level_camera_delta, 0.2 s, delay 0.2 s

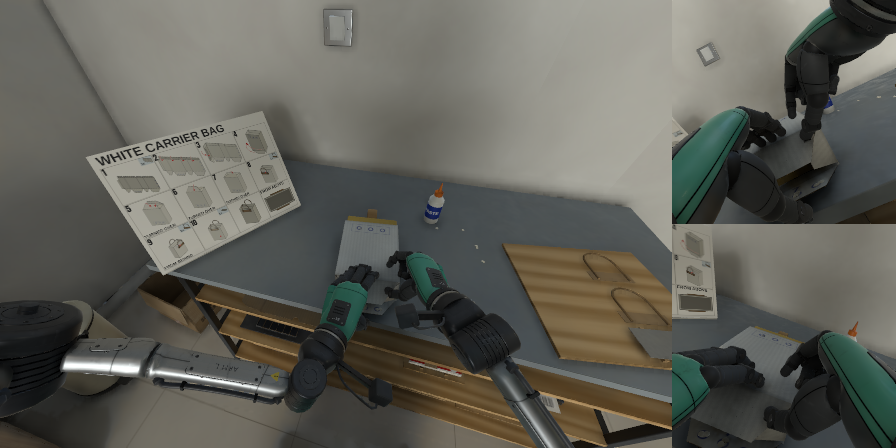R 114 442 316, -39 81 44, 13 -43 89, 24, tips 15 19 124, 15 74 125, 6 44 75, -10 40 67, -21 39 59. L 69 476 287, 42 72 55, -17 66 -73, 85, tips 15 3 124, 21 -97 125, 4 -98 125, -13 -98 122, -27 -98 106. Base. Head 0 34. Camera 526, 0 68 74, 100 0 0

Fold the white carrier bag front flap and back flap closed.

R500507506527501496501t500500500i500500500m500500499r500500500l500500501 L500504501498500500498t500500500i500500500m500503500r500504500l500500500 B500500500
